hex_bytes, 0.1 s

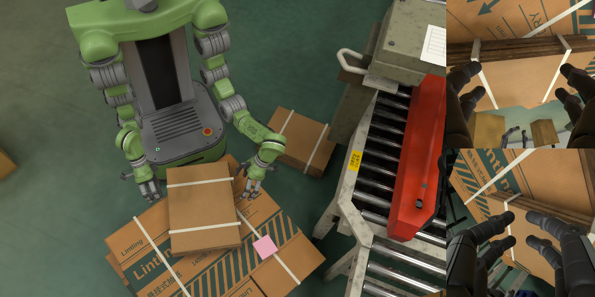R -287 1259 525, 30 78 -55, -10 60 80, 13, tips 18 -14 147, 18 14 147, -18 14 147, -18 -14 147. L 58 1262 574, -40 89 -21, 12 -17 -98, 97, tips 18 57 147, 18 -57 147, -18 -57 147, -18 57 146. Camera 1671, -2 86 51, 100 2 0

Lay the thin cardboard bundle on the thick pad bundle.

80E839850800800800E548008008008008008008008008008008008008277EE8628008008003B5800800800800800800800800800800800800
